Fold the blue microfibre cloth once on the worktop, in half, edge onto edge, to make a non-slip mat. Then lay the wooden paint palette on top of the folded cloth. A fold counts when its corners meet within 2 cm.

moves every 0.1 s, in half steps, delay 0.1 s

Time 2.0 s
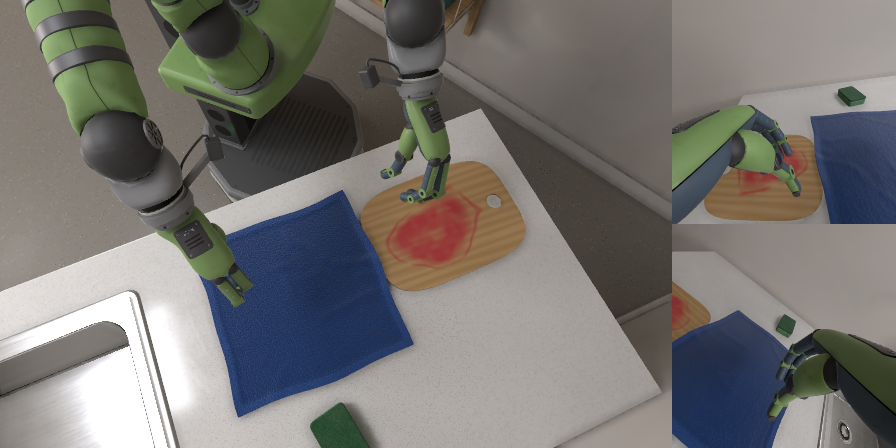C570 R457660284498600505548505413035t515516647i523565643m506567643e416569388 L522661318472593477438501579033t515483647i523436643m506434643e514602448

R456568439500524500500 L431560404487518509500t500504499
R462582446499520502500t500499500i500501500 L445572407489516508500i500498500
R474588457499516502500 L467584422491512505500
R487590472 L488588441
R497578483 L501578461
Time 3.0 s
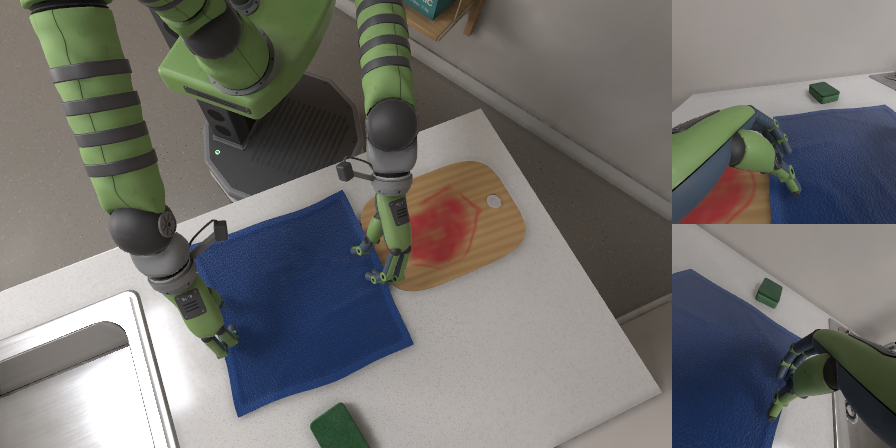C570 R450685272498600506535506407040t515513646i523568644m506568643e426573369 L513685296465590474447504585039t515486646i523431644m506432643e510633429

hold
hold
hold
R500496504
R500494504 L499496506
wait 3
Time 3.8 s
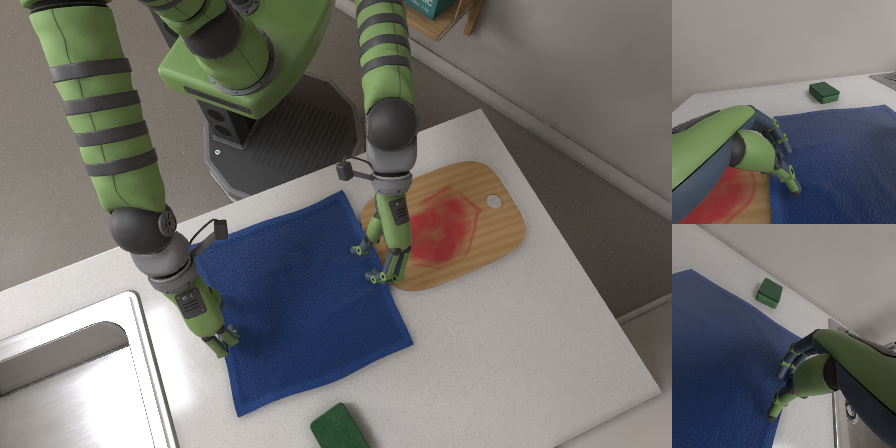C570 R450685272498600506536506407040t515513646i523568644m506568643e426573369 L513685296465590474447504585039t515486646i523431644m506432643e511632429

hold
R500502504 L498502504
R500512504 L497512505501500503500
R501518507 L498520508
R501520507 L499522506
R501516507 L497518505502500501500
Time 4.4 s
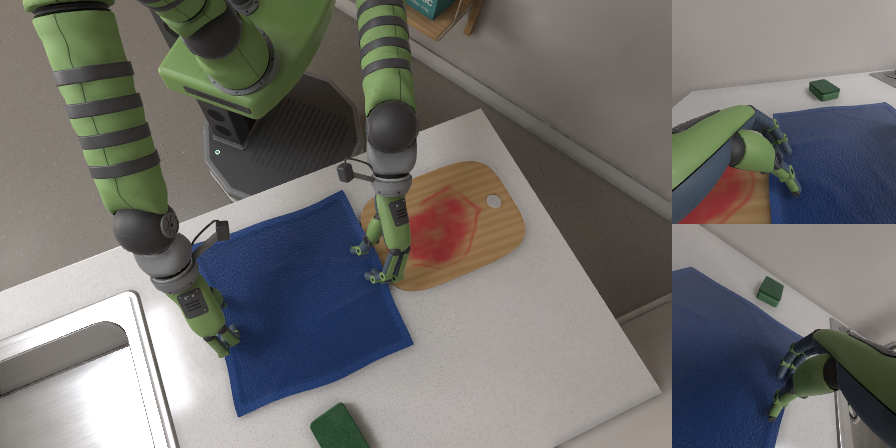C570 R451688272498600506535506407040t515513646i523568644m506568643e427574368 L513688297464590474447503585039t515486646i523431644m506432643e512633429

R500510504 L497512505
R499506502 L498508504
R499504502
hold
L498500504
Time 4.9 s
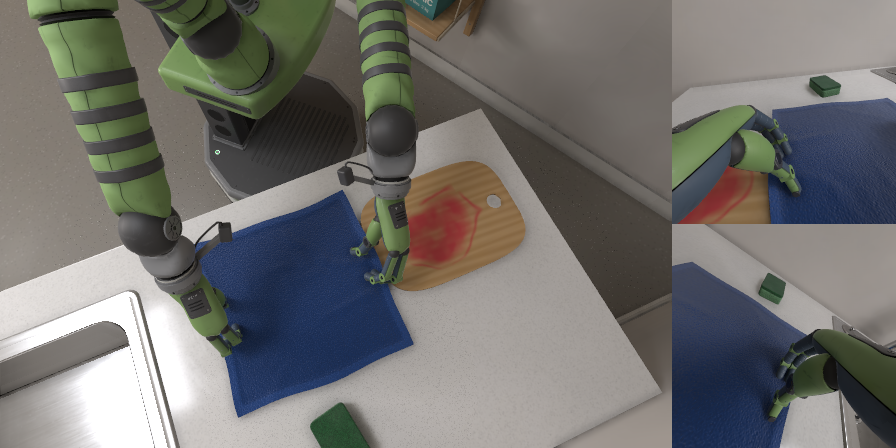C570 R451690273498600506536506407040t515513646i523568643m506568643e427574367 L513690297464590475447502585039t515486646i523431644m506432643e511634429

hold
Rm500501501 Lt499501500
Lt499502500m499500501
hold
Ri499501501
hold
R499500502
R499502502 L498502504
hold
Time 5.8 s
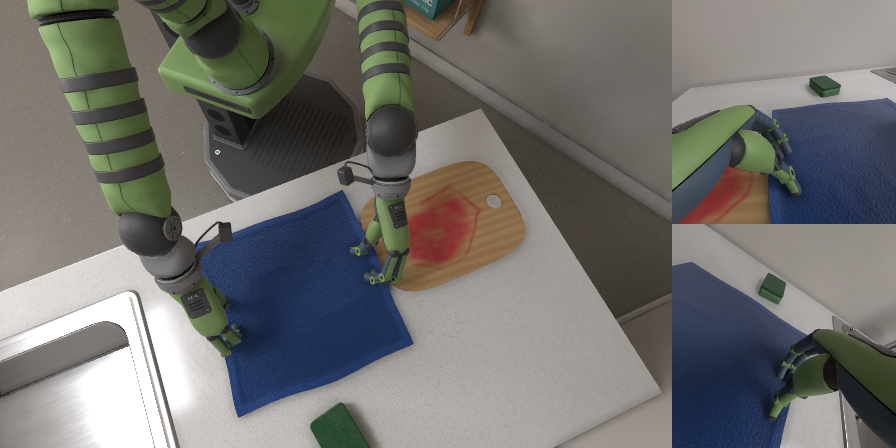C570 R451690273498600505536506407040t515513646i522568644m506568644e428574367 L513690297464590475447503585041t515487646i523431644m506432644e512634429

R498500504i501501500 Lm500499500
hold
Rm500502501
hold
Lt500500499
Rt500501500
Ri500500501m500499500 Lt500499500i500501500m500501500
Rt500505500i500495500m500495500 Lt500495500i500505500m500505500
Rt500505500 Lt500495500
Rt500505500i500494500m500495500 Lt500495500i500505500m500505500
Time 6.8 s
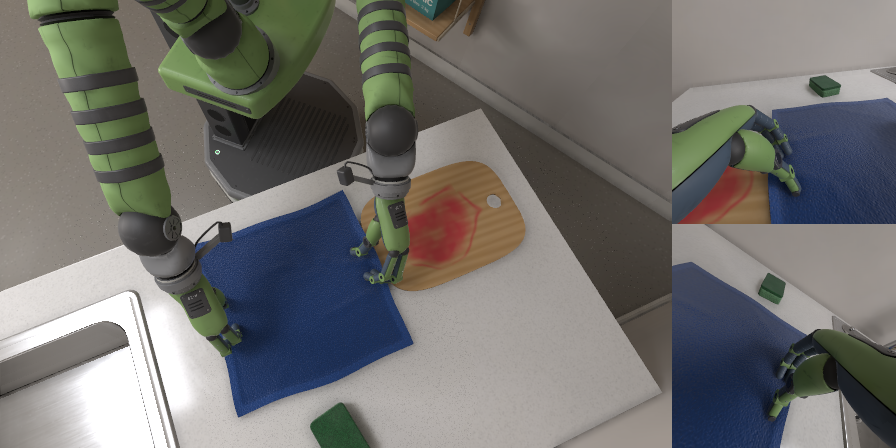C570 R451690273498600505535506407034t515516646i523565644m506565644e427574367 L513690297464590475447503585034t515483647i523434644m506434643e512634429

Rt500505500i500495500m500495500 Lt499495500i500505500m500505500
Rt500505500i500495500m500495500 Lt499495500i500505500
Rt500505500i500494500m500495500 Lt499495500i500505500m500504501
Rt500505500i500495500m500495500 Lt500495500i500505500m500504501
Rt500505500i500494500m500495500 Lt500495500i500505500m500505500
